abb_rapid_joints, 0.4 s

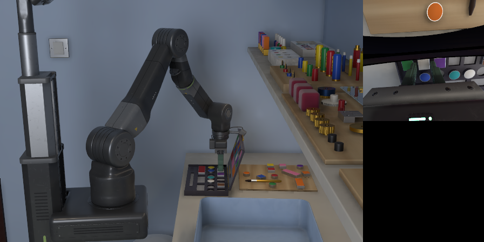R joints -48 53 82 0 46 56, 467 352 35, 0 0 -100, -14 -99 0, 31. Torso joints 425. Base. Camera 182 -1568 731, 7 97 -25, 100 -7 -2
MoveAbsJ [-47.7,52.5,81.8,0.0,45.8,55.6], vmax, fine, tool0;
g_MoveTo 30.9;
Set_torso [425.2];
Set_base [0.0,0.0,0.0];

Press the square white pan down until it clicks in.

MoveAbsJ [-47.6,52.2,82.1,0.3,45.6,55.3], vmax, fine, tool0;
g_MoveTo 16.9;
Set_base [-0.2,0.1,0.0];
